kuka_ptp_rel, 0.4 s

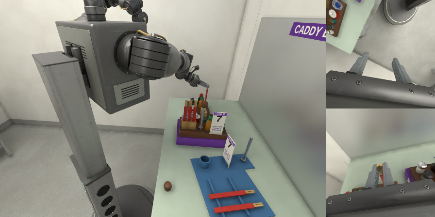R joints 73 -20 -88 22 -77 -78 -2, 700 -91 1091, 60 -68 -42, -75 -66 0, 12. L joints 131 37 -111 130 -73 28 -119, 409 239 1284, 0 0 -100, -86 51 0, 60. Torso joints 919. Base. Camera -209 -611 1507, 59 62 -51, 73 -69 0

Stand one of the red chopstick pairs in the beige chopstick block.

R: PTP_REL {A1 -0.55, A2 0.12, A3 -0.70, A4 -0.27, A5 2.18, A6 0.44, A7 -1.59}
R: GRIP(0.2)
L: PTP_REL {A1 -0.17, A2 -0.19, A3 -0.11, A4 -0.43, A5 -0.03, A6 -0.03, A7 -0.29}
